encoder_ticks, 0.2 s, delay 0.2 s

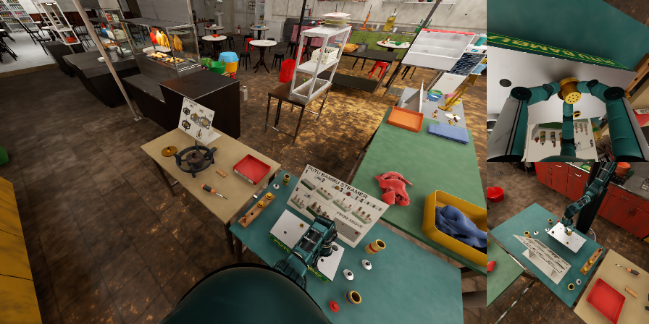R joints 44 21 67 -22 -91 -81, 384 -285 118, 25 18 -95, 75 58 31, 32, tips 0 -23 152, 22 13 152, -20 12 151. Torso joints 835. Base. Camera 109 4 971, 69 4 -72, 6 -100 0
2544,2284,2813,1800,1013,1127,32,0,-23,152,22,13,152,-20,12,151,835,0,0,2048

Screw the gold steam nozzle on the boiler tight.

2529,2268,2837,1937,815,1750,17,0,-15,148,10,6,147,-12,7,148,835,0,0,2048
